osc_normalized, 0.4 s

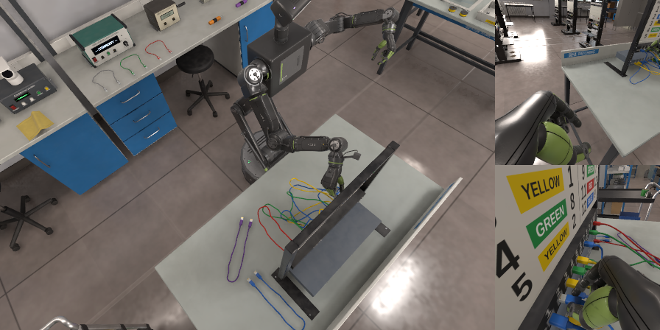R 675 -292 202, 63 -1 -77, 0 -100 0, 2, tips 15 35 124, 16 58 125, 7 45 63, -10 43 56, -22 41 51. L 332 422 284, -11 -63 -77, -99 17 1, 14, tips 15 -26 124, 15 -67 126, 7 -44 74, -10 -40 66, -21 -39 60. Base. Camera 797 -855 1322, -40 30 -87, 68 74 -6

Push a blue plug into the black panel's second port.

[0.027, 0.012, 0.007, 0.000, 0.000, 0.000, 1.00, 0.000, 0.000, 0.000, 0.000, 0.000, 0.000, 0.000, 0.000, 0.000, 0.000, 0.000, 0.000, 0.000, 0.000, 0.000, -0.003, 0.000, 0.001, 0.000, 0.000, 0.000, 0.70, 0.000, 0.000, 0.000, 0.000, 0.000, 0.000, 0.000, 0.000, 0.000, 0.000, 0.000, 0.000, 0.000, 0.000, 0.000, 0.000, 0.000, 0.000]
